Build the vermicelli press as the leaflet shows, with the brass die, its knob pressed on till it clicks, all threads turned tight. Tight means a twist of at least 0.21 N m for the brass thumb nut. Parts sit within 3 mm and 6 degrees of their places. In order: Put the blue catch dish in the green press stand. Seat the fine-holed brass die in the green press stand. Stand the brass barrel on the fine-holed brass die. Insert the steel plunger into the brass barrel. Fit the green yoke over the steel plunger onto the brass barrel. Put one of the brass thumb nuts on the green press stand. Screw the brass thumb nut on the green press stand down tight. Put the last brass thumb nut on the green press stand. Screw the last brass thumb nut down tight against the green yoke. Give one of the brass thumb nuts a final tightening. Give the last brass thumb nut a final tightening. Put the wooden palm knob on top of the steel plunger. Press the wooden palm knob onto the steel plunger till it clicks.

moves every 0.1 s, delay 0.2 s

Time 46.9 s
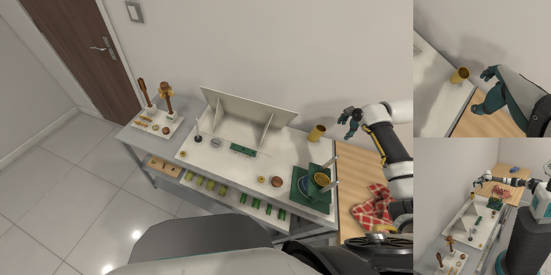C552 R645634363509600497528500596073t514503624i524591625m506590625r490540566l479539559e607592265

R488508521501510503500t501503500i500498500m500498500r500500501l500500501
R487510526502514504500t500499500i500501500m500501500l500500501
R485511527502516504500m500502500r500500501
R487509523502515504500
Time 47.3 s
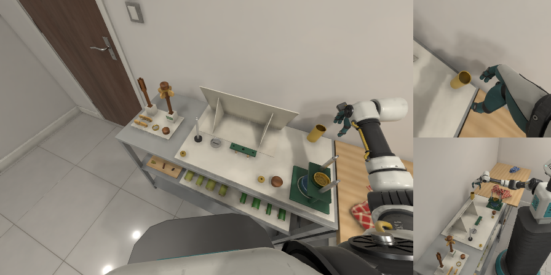C552 R642637369506600498538500593065t515507625i524587625m506588625r490540566l479539559e602596272

R489506517502512503500
R492504513501508501500
R495502506501504500500
hold
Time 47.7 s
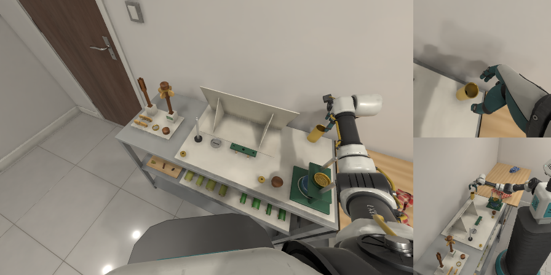C552 R638641378500600500555500584070t515505625i523589625m506589625r490540566l479539560e591601284

hold
hold
hold
R499505499
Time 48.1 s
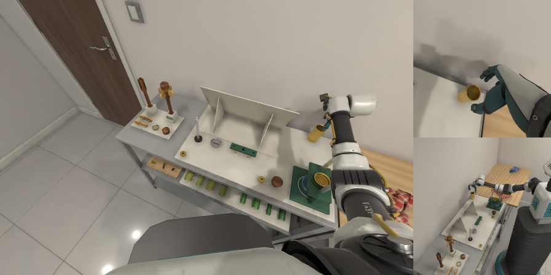C552 R637642380500600500557500582070t515505625i523589625m506589625r490540566l479539560e588601287

R498514499
R498521499
R499523499
R499520499500500500500
